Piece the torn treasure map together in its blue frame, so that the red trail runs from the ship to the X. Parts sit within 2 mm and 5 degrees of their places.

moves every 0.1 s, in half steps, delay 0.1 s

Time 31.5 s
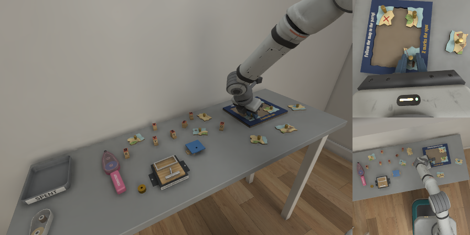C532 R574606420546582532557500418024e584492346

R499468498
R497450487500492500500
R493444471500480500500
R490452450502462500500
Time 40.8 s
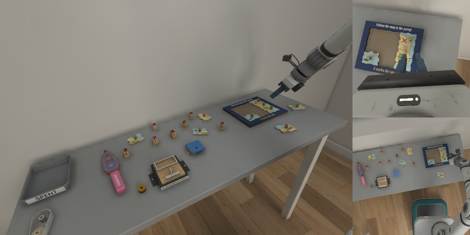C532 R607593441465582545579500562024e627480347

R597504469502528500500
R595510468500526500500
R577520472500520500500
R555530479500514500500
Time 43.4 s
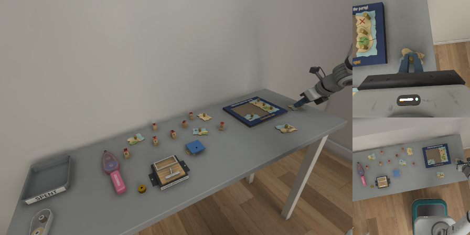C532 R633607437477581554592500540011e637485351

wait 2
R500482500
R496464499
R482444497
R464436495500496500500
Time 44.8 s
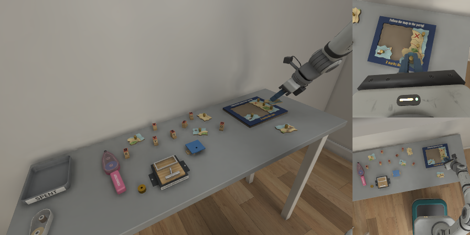C532 R596593430460581543573500568011e623476342

R462532488500488500500
R487526495
R500516498
R502506500
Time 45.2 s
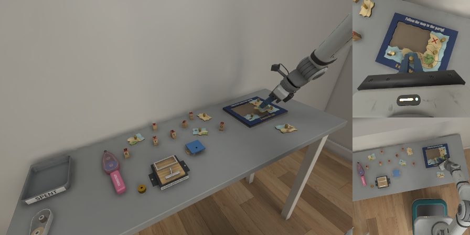C532 R586598427456581538565500576011e619479346

hold
hold
R498508500
R498516501
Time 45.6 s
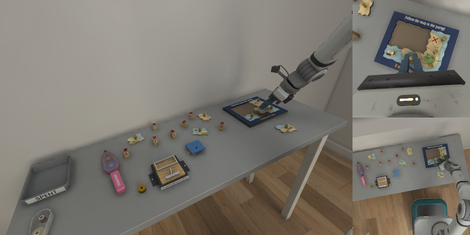C532 R586600427456581538565500576011e619480346

R498520501
R500516500
R500512498
R500510498
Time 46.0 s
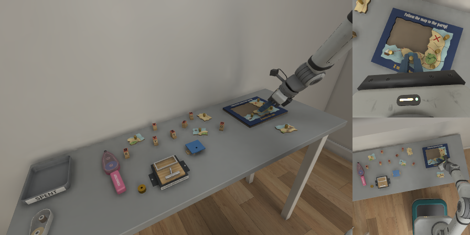C532 R586603427456581538565500576011e618482349

R500508500
R500504500
R500502498
R500502498
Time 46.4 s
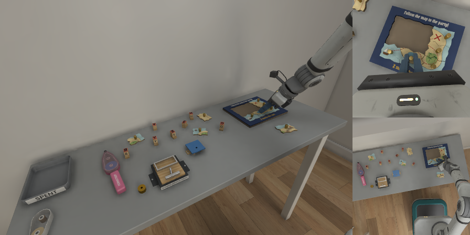C532 R586605427456581538566500576011e618483350

hold
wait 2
R500500498500500500513
hold
hold
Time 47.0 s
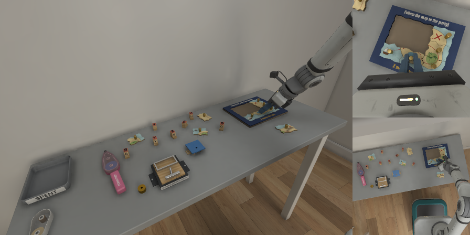C532 R586605427456581538565500576011e618483350

hold
hold
hold
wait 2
R500484500
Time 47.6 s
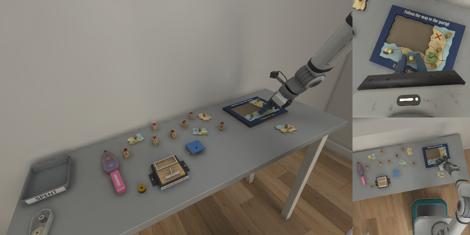C532 R586605427456581538565500576024e618483350

R498468500
R488450497500502500500
R473440493502506500500
R448446487502510500500
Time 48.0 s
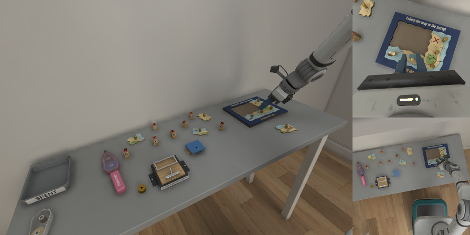C532 R585599427456581539566500575024e618480346

R427462479500514500500
R412482473500516500500
R407492470500518500500
R405498467500520500500
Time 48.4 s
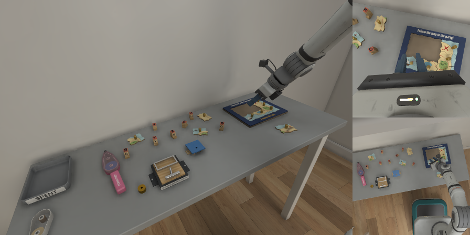C532 R571591423460581543573500569024e611475338

R406500466500520500500
R408500464500520500500
R410500463500520500500
R410498463500520500500
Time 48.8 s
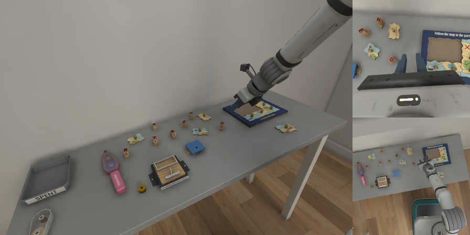C532 R549591415467581549583500556024e600474333

R413498461500520500500
R413500459500518500500
R416502458500516502500
R416506456501514502500
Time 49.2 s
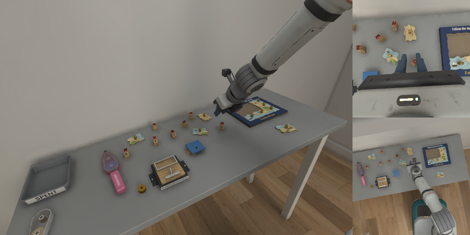C532 R533591408474581553589499545024e589476328

R422516457502512500500
R439528466500508500500
R458536477498506500500
R479534493
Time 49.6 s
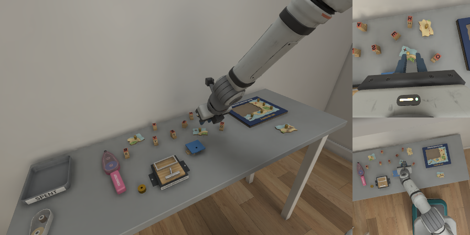C532 R516595399478581555593500537024e578480324

R491526502
R497512503
hold
R500500500
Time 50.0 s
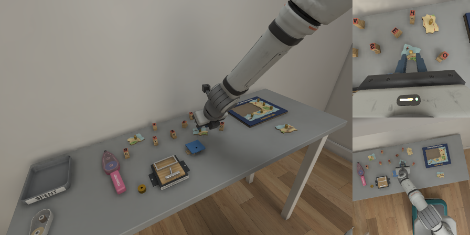C532 R514600398479581555593500536024e574483326

hold
R500502502
R496510509
R494522517
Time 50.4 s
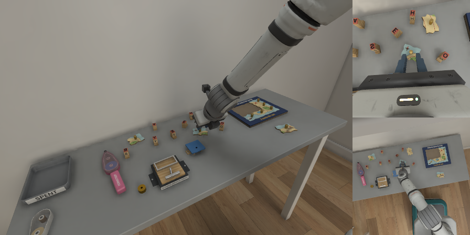C532 R514600399479581555593500536024e574483326

R493528521
R491526518
R494520515
R497514512
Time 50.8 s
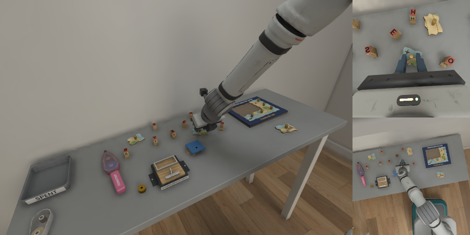C532 R513606403479581555593500536024e571488330

R499506506
hold
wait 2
R500498500500500500476
hold
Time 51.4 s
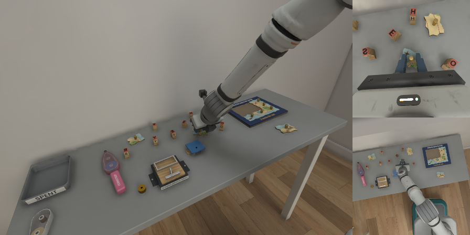C532 R512607404479581555593500536024e570489331

hold
hold
hold
hold
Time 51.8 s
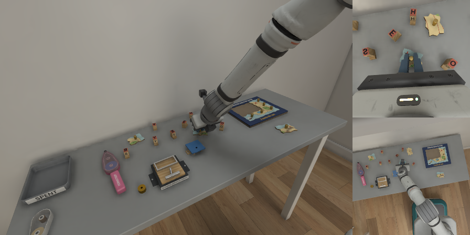C532 R512607404479581555593500536011e570489331

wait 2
R500484500
R502464500
R510442509502496500500
R524432520503492503500
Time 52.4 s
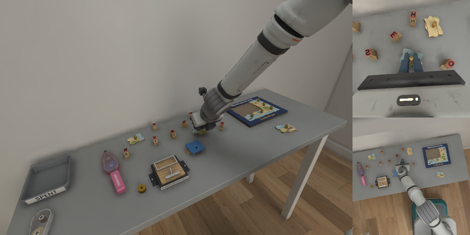C532 R512604404479581555593500536011e572488330

R546440539503484503500
R564456556505478503500
R578478565505472503500
R584492569504472501500
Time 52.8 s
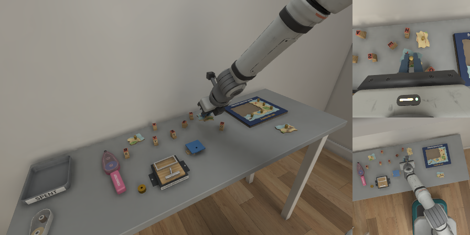C532 R519593409473579555590500544011e582480330

R584498567502472500500
R583498563500472500500
R584498559499472498500
R585502557497476497500
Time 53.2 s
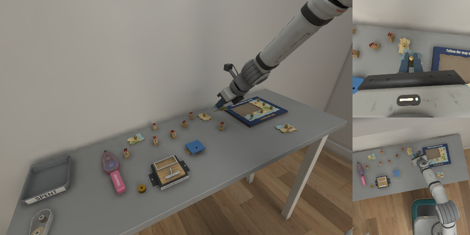C532 R538591425460577549578500563011e594480338

R587506557495482495500
R583512554495486495500
R569524545
R550536531499496498500
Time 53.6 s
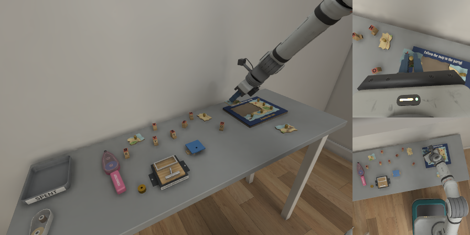C532 R554592436456580541569500573011e604483347

R525536515
R509526504
R500514500
R500504500
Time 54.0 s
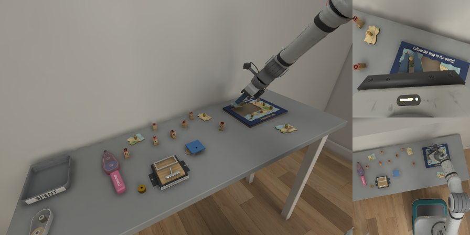C532 R563599441456581539566500575011e607488352

hold
hold
hold
R500508500
R500516500
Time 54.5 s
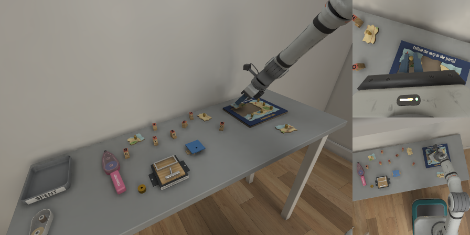C532 R563599441456581539566500575011e607488353

R500520500
R500516500
R500514500
R500510500
